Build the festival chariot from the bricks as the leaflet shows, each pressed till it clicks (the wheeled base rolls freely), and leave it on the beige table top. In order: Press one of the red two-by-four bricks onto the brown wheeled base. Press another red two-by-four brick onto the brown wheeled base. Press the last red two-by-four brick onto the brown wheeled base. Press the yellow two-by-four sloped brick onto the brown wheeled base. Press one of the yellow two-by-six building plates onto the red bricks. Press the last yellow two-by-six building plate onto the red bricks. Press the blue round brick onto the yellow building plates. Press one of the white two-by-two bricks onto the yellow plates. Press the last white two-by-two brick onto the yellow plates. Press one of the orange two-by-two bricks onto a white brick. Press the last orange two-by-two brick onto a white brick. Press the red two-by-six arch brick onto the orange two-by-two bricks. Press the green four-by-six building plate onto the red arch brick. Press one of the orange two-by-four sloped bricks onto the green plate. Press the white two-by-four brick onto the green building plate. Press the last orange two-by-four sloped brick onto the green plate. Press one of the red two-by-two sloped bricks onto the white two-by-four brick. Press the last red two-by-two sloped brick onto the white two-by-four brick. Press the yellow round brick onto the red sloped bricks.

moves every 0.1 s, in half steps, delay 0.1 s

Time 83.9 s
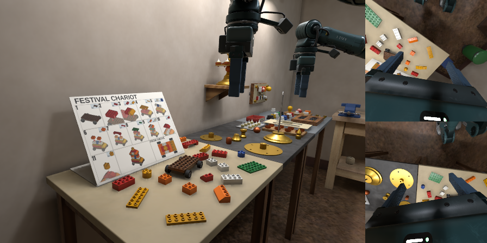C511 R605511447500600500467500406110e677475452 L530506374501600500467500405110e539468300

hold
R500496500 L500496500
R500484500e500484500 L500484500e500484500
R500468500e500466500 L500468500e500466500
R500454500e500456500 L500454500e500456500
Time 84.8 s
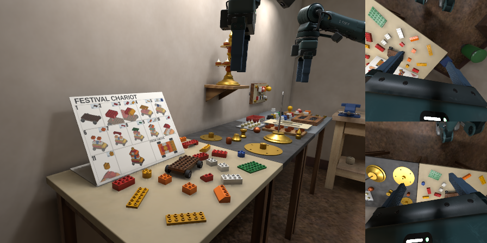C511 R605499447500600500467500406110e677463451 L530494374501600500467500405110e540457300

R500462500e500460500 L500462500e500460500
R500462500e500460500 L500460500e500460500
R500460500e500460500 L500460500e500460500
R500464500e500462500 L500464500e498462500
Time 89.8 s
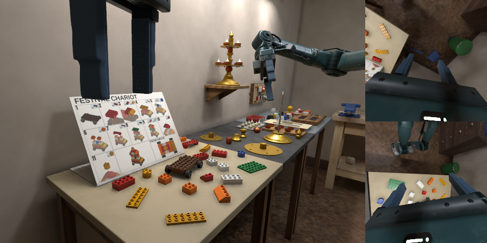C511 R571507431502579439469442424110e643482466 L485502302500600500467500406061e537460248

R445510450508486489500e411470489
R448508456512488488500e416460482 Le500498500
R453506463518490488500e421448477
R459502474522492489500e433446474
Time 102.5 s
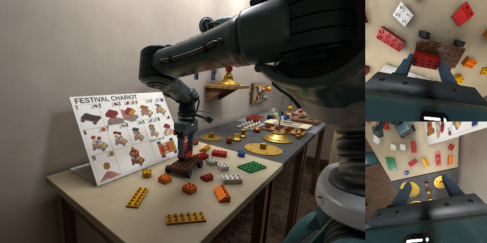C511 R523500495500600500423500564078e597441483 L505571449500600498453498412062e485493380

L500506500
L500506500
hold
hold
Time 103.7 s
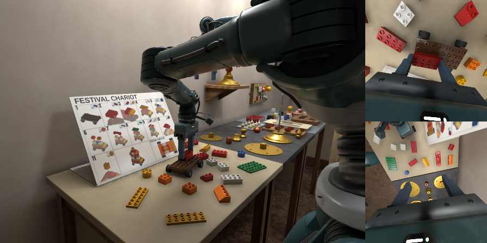C511 R524499494500600500423500564078e597440483 L505573450500600499453500412062e486494381

hold
hold
hold
hold
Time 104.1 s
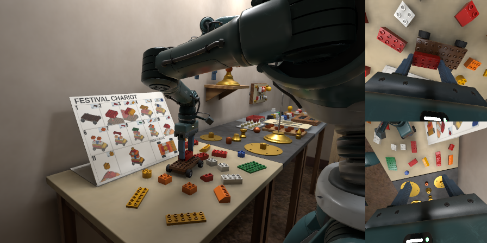C511 R524499494500600500423500564078e597441483 L505573450500600499453500412062e486494381

hold
L497522492
L497508492
L497504493
L499502496496500499513
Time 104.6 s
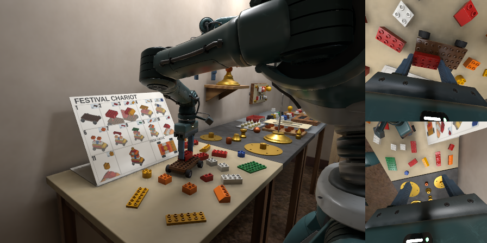C511 R523500495500600500423500564078e597441483 L505573450500600499453500412062e485494380

hold
hold
hold
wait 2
R509526491e512518514 L500474500
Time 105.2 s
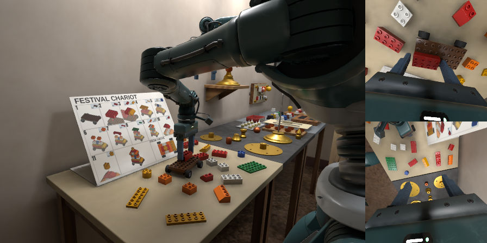C511 R523499495500600500423500564078e597441483 L505573449501600498453498412075e486494381

R521554483500496500500e523530523 L499444494500498502500
R532584476500490500500e529534524 L492420469500492502500
R537608469500484500500e529536522 L488408440500482500528e448436442
R541620465498478500500e527548524 L482408417502464500500e443434421
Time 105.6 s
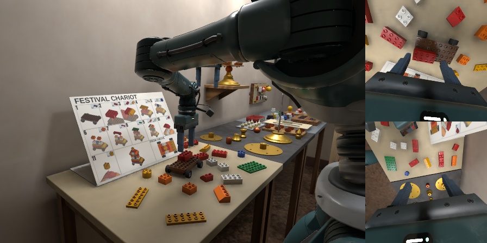C511 R526507492500600501422500562078e601445487 L505565448500600498454498411075e482487378

R541622465498476500500e525560526 L481414406500450500500
R541622465500476500500e519562523 L482418400500442498500
R541622465500478502500e517568521 L480420400500438498500
R541622467498480500500e510566516 L480420398500436500500
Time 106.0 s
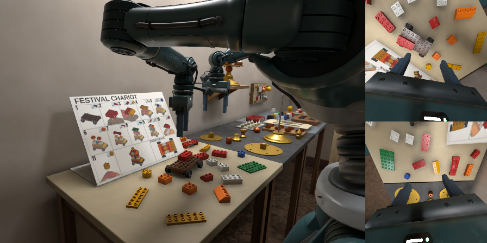C511 R536537485500600501412500547078e606457492 L500543427500600499487499401078e470474359

R536616471498482500500e503566510 L480420400500436500500
R525598479500488500500e505564509 L480420400498436500500
R514576486 L480418398498436500500
R507548495 L480418398500436500500
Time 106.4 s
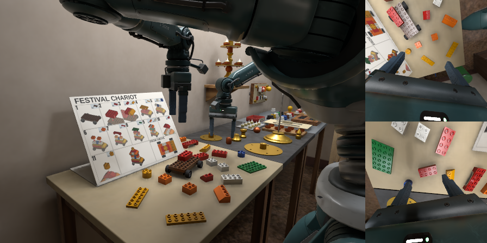C511 R543561479501600500406501535078e607472495 L495526406501600500534500406103e466465336

R502524498 L480422400500440500500
R500508500 L481424404498450500500
L482432413498462500500
L486446431498478500500
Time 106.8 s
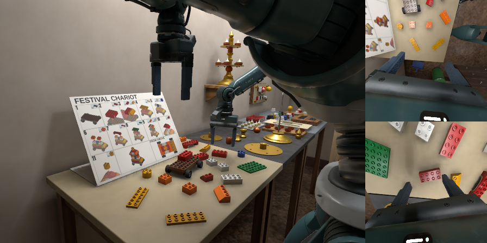C511 R544568478500600500406500535078e606476495 L491508385500600501570500428103e469460312

L489462450498490500500
L494480473
hold
hold
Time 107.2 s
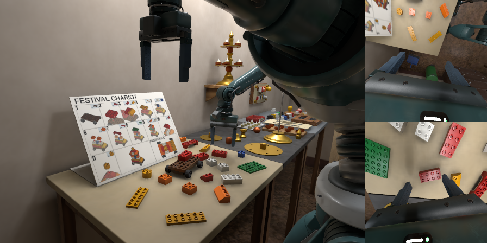C511 R544568478500600500406500535078e606476495 L489499374500600501577500436103e472460301

hold
hold
R491522507500500500495
R484544514
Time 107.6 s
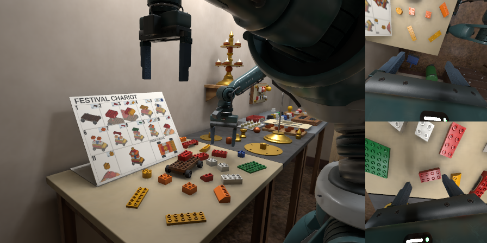C511 R544568478500600500406500535078e606476495 L489499374500600500577500436103e472460301

R488554510
R493548503
R500530500
R500510500
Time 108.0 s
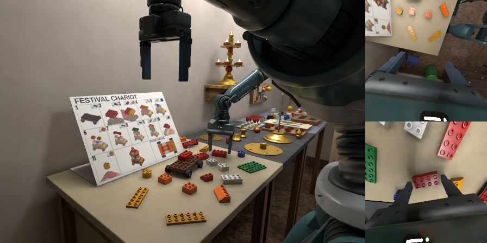C511 R542577480501600500407501535073e601481494 L489499374501600500577500436103e472460301

hold
R500500500500500500460
R500500500500500500460
R500500500500500500460
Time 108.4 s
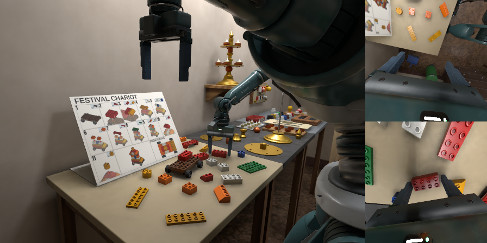C511 R541580480501600500406500535071e601482494 L489499374501600500577500436103e472460301

R500500500500500500460
R500500500500500500490
R500500500500500500490
R500500500500500500490
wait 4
R498472500
R493444493500496500500
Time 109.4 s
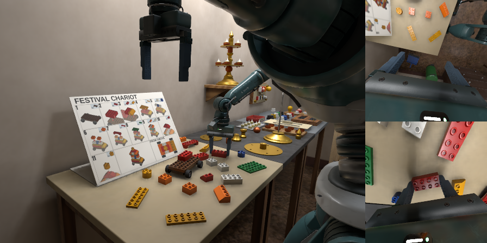C511 R541580480501600500406500535062e601482494 L489499374501600500577500436103e472460301

R476430472500472502500e490460499 Le500502500
R456436451500442500500
R446450440500420500500
R446466438500410500500
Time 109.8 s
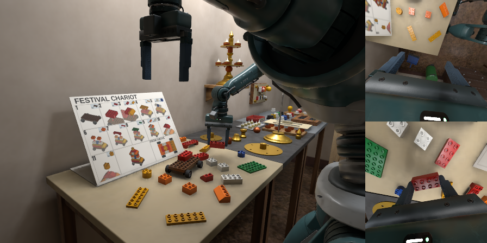C511 R536567474500600500401500514062e599475494 L489499374500600500577500436103e472460301

R448476438500406500500
R446478438500404502500
R445478436498404502500e434490470
R444482438500410500500 Le502494498
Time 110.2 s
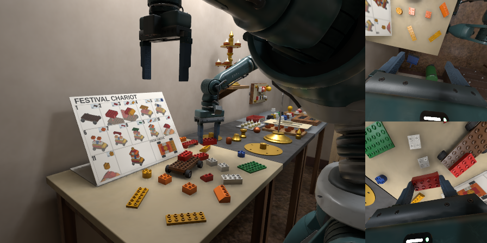C511 R525560461500600501415500447062e586473489 L489499374500600500577500436103e472460301

R444496438500432502500
R450514442500458502500
R471524466500482500500
R490524488500494500500
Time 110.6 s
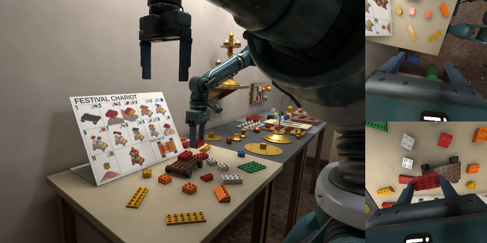C511 R513559447500600500452500412062e572474482 L489499374500600500577500436103e472459301

R500520500
R500512500
R500506500
hold
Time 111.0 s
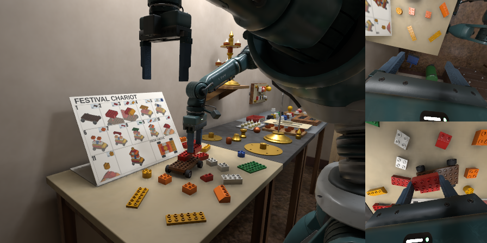C511 R511563446500600500454500411062e570477480 L489499374500600500577500436103e472459301

hold
hold
hold
R496500501500502498500
R492502501500504498500
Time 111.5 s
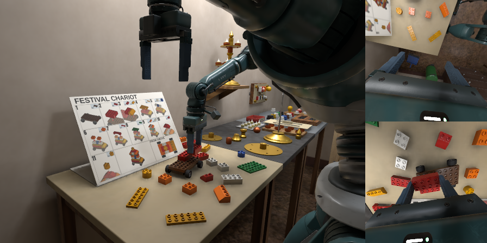C511 R511564446500600500454500411062e570477480 L489499374500600500577500436103e472459301

R494504499500504498500
R498508500
R500514500
R500522500
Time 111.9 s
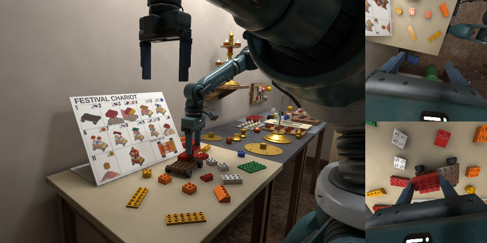C511 R510565446501600500452501412062e568478479 L489499374500600500577500436103e472459301

R500522500
R498518502
R498514502
R500512500
